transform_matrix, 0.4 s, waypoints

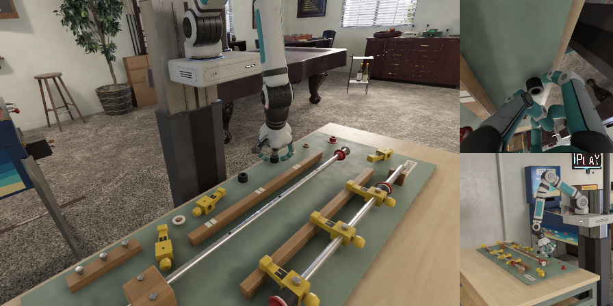R 401 -2 38, -23 29 -93, -60 71 37, 39, tips 0 28 100, 27 -9 147, 16 22 108, -16 22 108, -27 -9 146. Base. Camera 865 -600 452, -67 58 -47, 67 74 -6
matrix: -0.766 -0.599 -0.234 0.401 -0.643 0.709 0.290 -0.002 -0.008 0.373 -0.928 0.038; gripper: 0.039; thumb: 0.000 0.028 0.100; index: 0.027 -0.009 0.147; middle: 0.016 0.022 0.108; ring: -0.016 0.022 0.108; little: -0.027 -0.009 0.146
base: 0.000 0.000 0.000

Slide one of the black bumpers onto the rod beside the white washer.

matrix: -0.767 -0.558 -0.317 0.401 -0.641 0.662 0.387 -0.003 -0.006 0.501 -0.866 0.038
